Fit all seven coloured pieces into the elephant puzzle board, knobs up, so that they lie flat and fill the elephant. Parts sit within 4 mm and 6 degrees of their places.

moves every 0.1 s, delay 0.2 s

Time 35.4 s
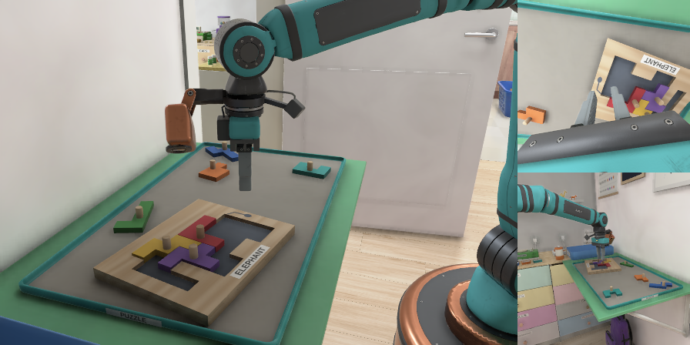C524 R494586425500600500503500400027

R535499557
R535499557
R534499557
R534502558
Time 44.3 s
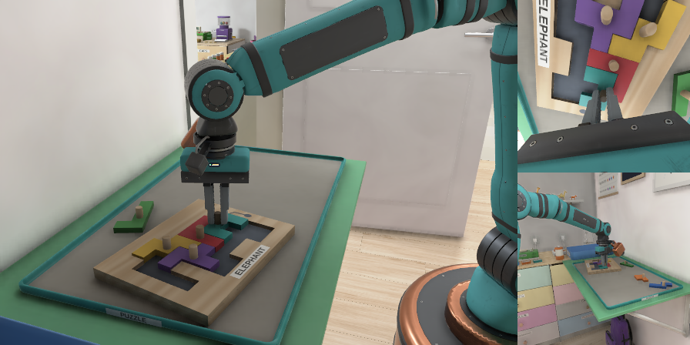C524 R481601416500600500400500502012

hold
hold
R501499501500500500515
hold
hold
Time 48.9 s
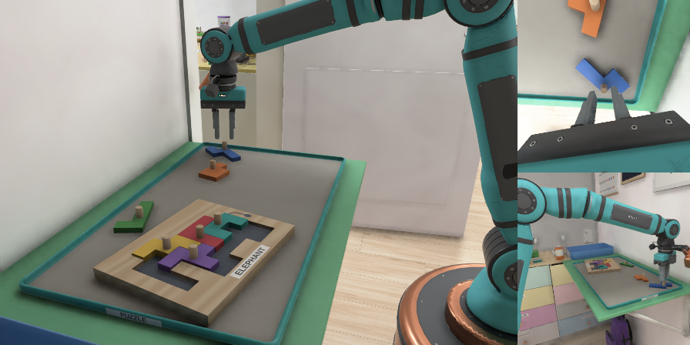C524 R477597517500600500400500502027

R501504499
R501509499
R500514499
R500515499
R501512499
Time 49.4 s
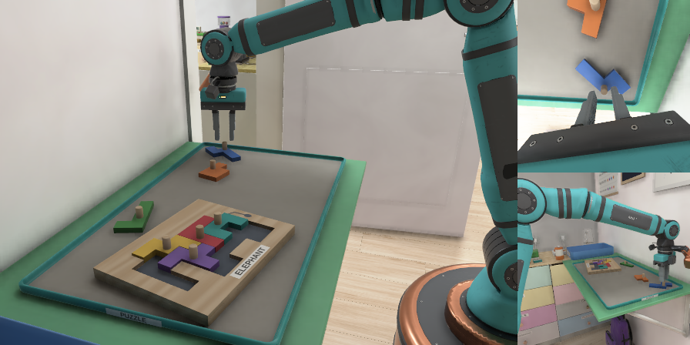C524 R477598517500600500400500502027

R501507499
R501502499
hold
R501499499500500500473
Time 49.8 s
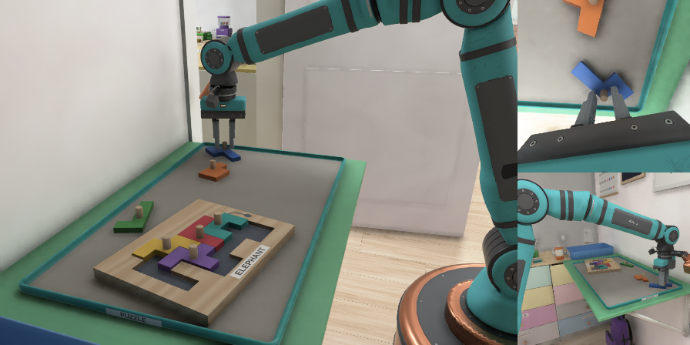C524 R477603517500600500400500502027

hold
hold
hold
hold
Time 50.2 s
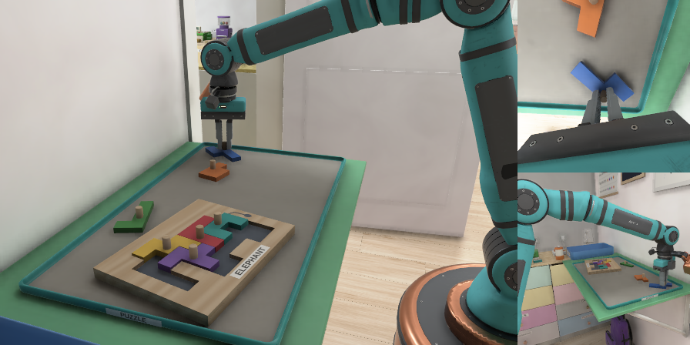C524 R477604517500600500400500502012

hold
R501493497500499500500
R501486492500497500500
R502475482500492500500
R502468471500486500500
R503464461500481500500
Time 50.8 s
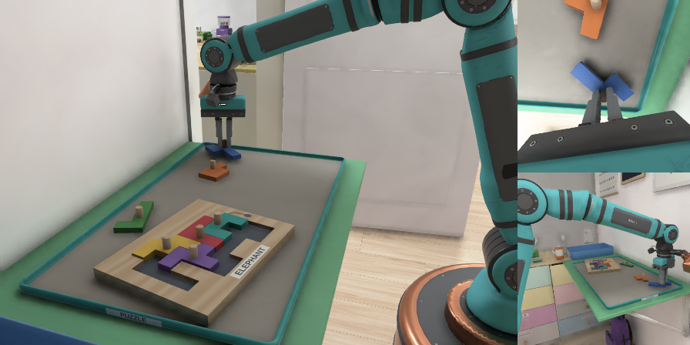C524 R477602516500600500400500500012

R503467454500479499500
R504474452500478499500
R503483451500477499500
R503491451499477499500
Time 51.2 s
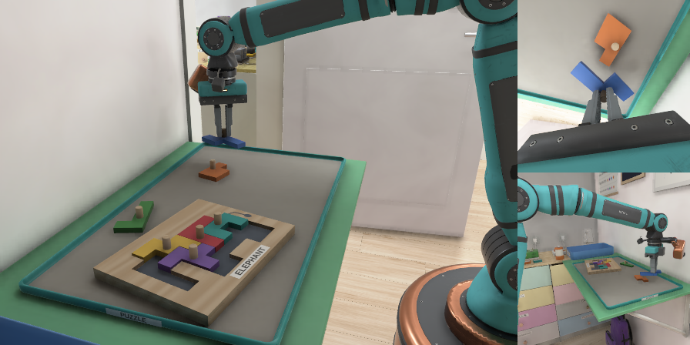C524 R478589502500600500403500476012

R503496452499477499500
R503499452499477500500
R503499452499477500500
R504499451499477500500
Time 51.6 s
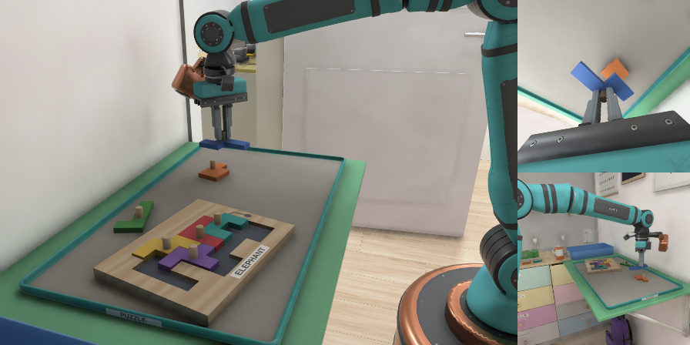C524 R478586486502600500412502452012

R504498452499478499500
R504499452499478499500
R503499452499478499500
R503499452499477499500
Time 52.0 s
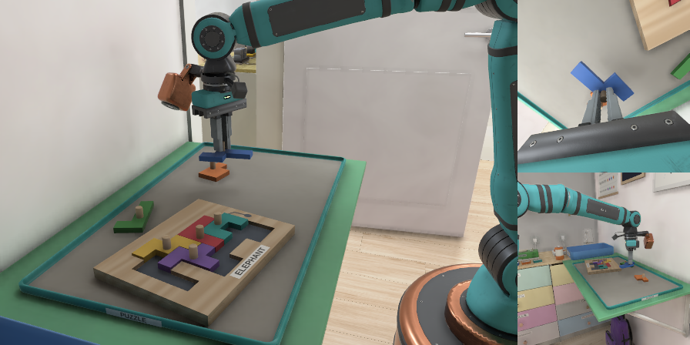C524 R479586466502600500432502426012

R503498452498477500500
R504498452498477500500
R504498452498477500500
R504499453499477499500
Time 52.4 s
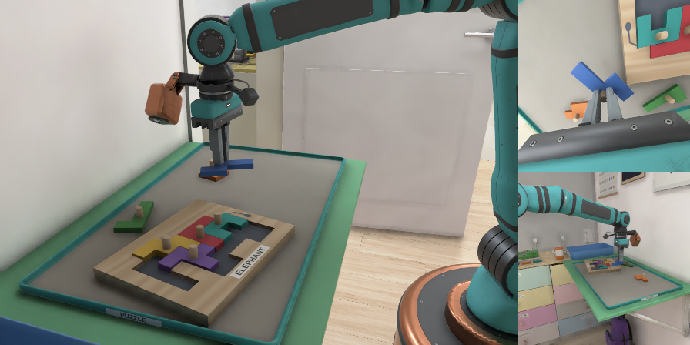C524 R480586449503600500457501410012

R503499453499478499500
R503499453499478499500
R503499452498478499500
R503499452498477499500
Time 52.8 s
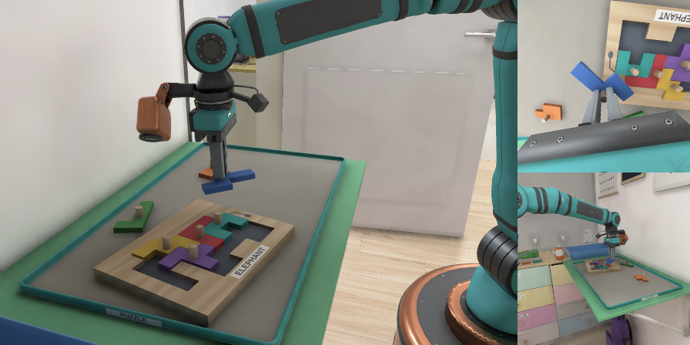C524 R481587431504600500485501401012

R503499452498477499500
R503501453498477500500
R504504453498478500500
R504510455498478500500
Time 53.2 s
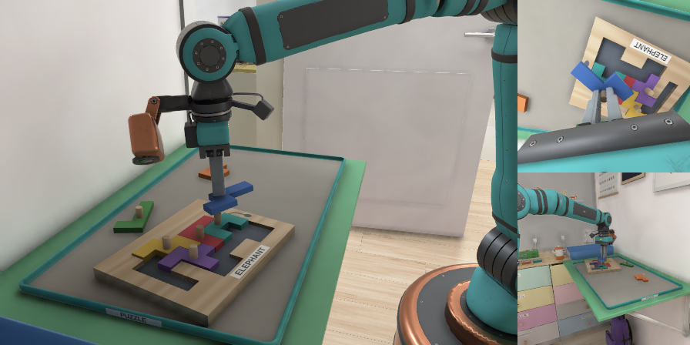C524 R482587416505600500510500401012

R503515457498479499500
R502518466498483499500
R502518475499488499500
R502512487499494500500
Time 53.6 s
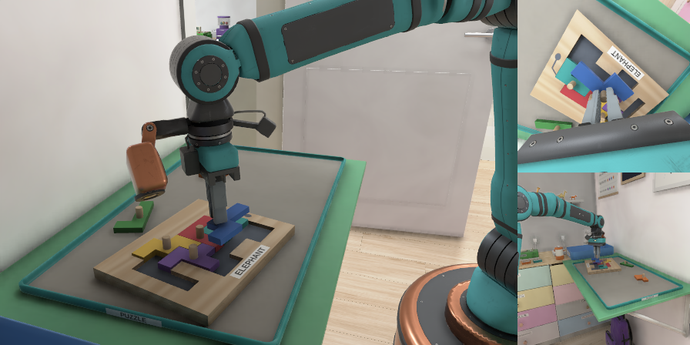C524 R483591397506600500541498409012

R502507495
hold
R501500501
hold
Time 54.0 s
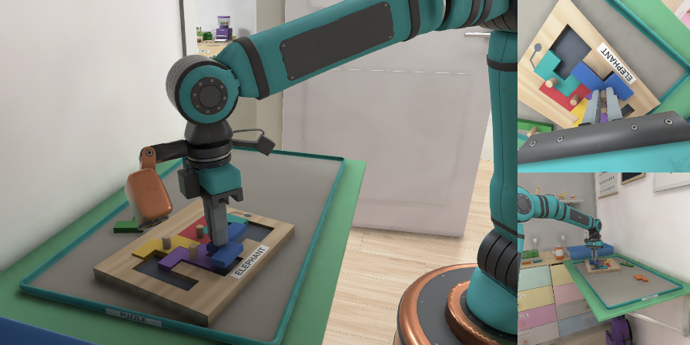C524 R483596392506600499548497412012

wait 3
R501499502
hold
hold
R501498502
hold
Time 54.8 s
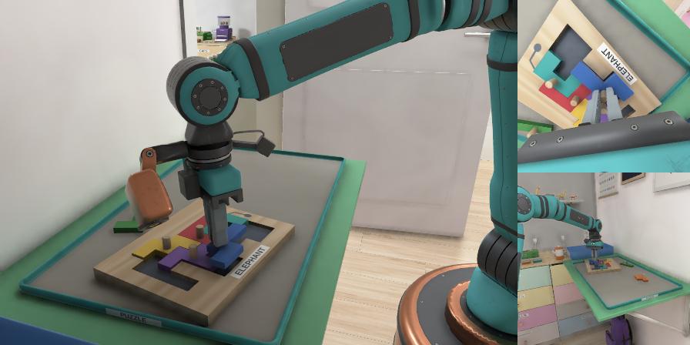C524 R483596392506600499547497412012

R501498501
hold
R501501500500499500500
R501504501
R501507501
